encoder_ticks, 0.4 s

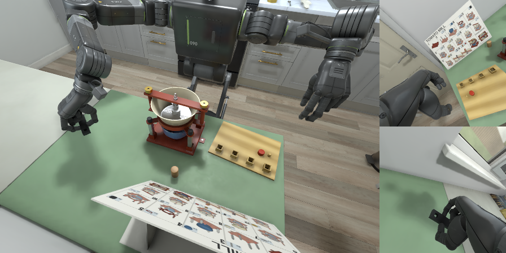R joints 109 36 -105 86 61 -82 92, 633 -244 119, 1 -1 -100, 78 -62 1, 9, tips 18 30 107, 19 62 109, 6 45 63, -10 43 56, -22 42 51. L joints 142 91 -108 121 84 -80 30, 418 402 232, 0 0 -100, -100 1 0, 45, tips 15 -17 125, 24 -77 126, 6 -77 125, -10 -40 66, -21 -39 60. Torso joints 192. Base. Camera 866 191 562, -62 -19 -76, -32 95 3
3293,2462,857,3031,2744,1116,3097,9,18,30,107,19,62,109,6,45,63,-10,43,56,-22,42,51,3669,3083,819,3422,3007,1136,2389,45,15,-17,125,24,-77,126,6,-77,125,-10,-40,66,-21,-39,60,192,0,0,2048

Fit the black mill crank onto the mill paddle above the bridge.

3380,2487,913,3179,2811,1054,3034,0,19,44,100,20,48,101,6,45,63,-10,43,56,-22,42,51,3665,3083,815,3422,3004,1141,2390,45,15,-17,125,24,-77,126,6,-77,125,-10,-40,67,-21,-39,59,193,0,0,2048
